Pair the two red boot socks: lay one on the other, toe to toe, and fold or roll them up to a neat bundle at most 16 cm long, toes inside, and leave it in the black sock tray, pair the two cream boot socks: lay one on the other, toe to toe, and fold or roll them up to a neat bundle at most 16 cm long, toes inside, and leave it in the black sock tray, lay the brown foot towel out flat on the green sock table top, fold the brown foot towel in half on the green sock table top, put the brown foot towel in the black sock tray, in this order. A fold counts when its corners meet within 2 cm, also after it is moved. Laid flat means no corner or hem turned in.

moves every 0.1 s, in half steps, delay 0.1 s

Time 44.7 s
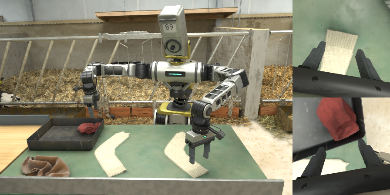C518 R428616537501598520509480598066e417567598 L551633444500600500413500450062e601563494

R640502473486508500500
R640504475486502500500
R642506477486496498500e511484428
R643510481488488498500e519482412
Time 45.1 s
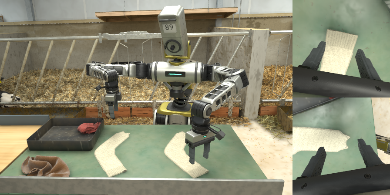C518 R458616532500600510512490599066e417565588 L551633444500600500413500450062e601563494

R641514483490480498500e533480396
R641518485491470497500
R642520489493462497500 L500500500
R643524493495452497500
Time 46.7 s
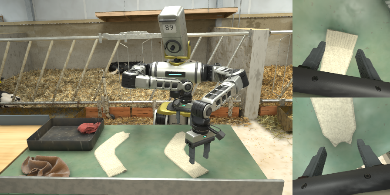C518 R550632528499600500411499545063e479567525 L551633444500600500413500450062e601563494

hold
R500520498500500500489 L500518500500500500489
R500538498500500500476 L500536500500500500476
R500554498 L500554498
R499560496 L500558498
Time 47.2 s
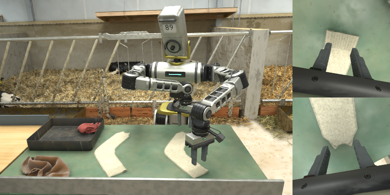C518 R550638528500600500411500545039e479571524 L551638444500600500413500450038e600567494

R500550498 L500550500
R500534500500502500492 L500534500500500500492
R500518500 L500516500
R500506498500500500490 L500506502500500500490
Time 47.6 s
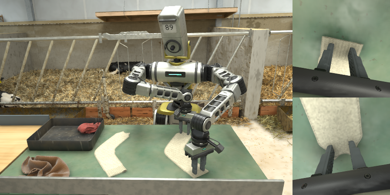C518 R550647528500600500411500546031e480575524 L551647444500600500413500450030e599571493

R497504496500500500490 L498504502500500500490
R497504496500500500493 L498504502500500500493
R497504496
R497504496500500500494 L500504502500500500495
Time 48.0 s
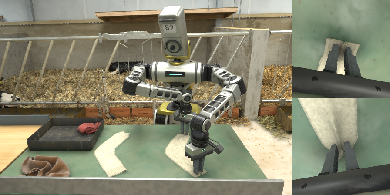C518 R550647527500600500411500546014e480575524 L551647444500600500413500450014e599571493

L499504504
R495506497500500500495 L499504504500500500495
hold
R495506497 L498506502
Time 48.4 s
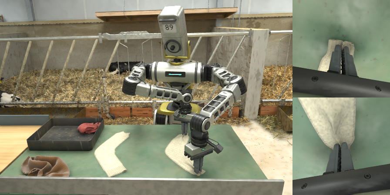C518 R550647527500600500411500546003e479575524 L550647445500600499413500450004e599571493

R497506496
hold
L500506502502500500500
hold
R498502498 L498502502
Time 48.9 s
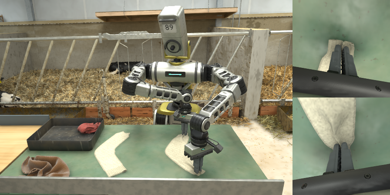C518 R549647527500600500411500546003e479575524 L550647445500600499413500450004e599570493

R493486497 L494484503
R489462496 L490460503e496470501
R485430496 L486430504
R481410497 L482410505
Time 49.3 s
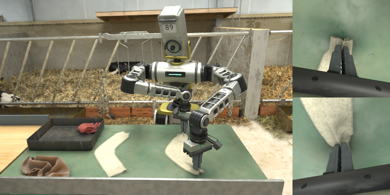C518 R548642526500600500411500546003e478573525 L549641445500600500413500450004e599568493

R479402497 L479402505
R477402497 L473402506500500500500
R470406500500502502500 L463404508498502502500
R460412502500504502500 L451410509494504503500
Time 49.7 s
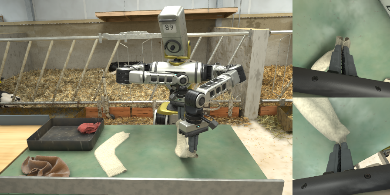C518 R543621525500600500411500546003e472562526 L544621447500600499413500450004e598558495

R450422505500508500500 L431422512491508505500
R443434510500510500500 L416432517489510508500
R436452516502510500500 L404448518487512510500
R432464518502512500500e435480540 L398460519483512511500
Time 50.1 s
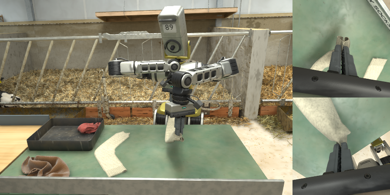C518 R532605527500600500414501551003e462554532 L528604450495600493410492456004e590550497

R430472518500512502500 L396470520484512513500
R436476520500512502500 L402474519486514512500
R450482516500510500500 L423480513487510510500
R465488509500506500500 L447486510491506505500
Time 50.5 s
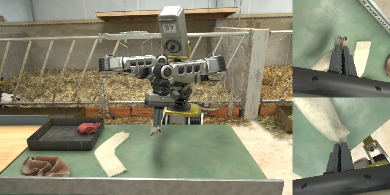C518 R517598532500600500419500559003e446551542 L505597454485597482408480467004e576548501

R484494504 L473492506494504503500
R496498501 L492498501498502502500
hold
R500500500500502500500
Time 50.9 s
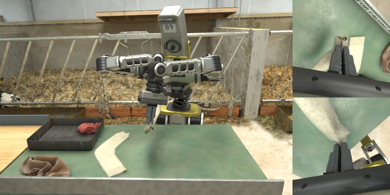C518 R515598532500600500420500560003e444551544 L502596455483597480408478469004e573548502

R500500500 L500500500
hold
hold
hold
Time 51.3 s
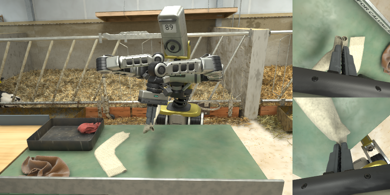C518 R515597532500600500420500560003e444551544 L502596455483597480408478469004e574548502

hold
hold
B498500500
B490500502
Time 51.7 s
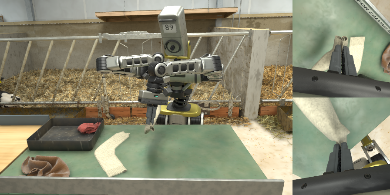C518 R515598532500600500420500560003e444551544 L502596455483597480408478469004e574548502

B478500505
B465500508
B454500510
B445499512
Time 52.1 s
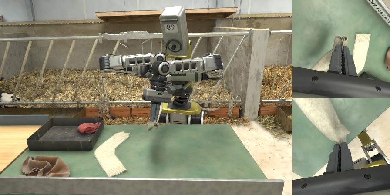C518 R519598542500600500419500559003e447551551 L507597464484597480408478467004e577548510

B439499514
B436499515
B437499514
B440499513
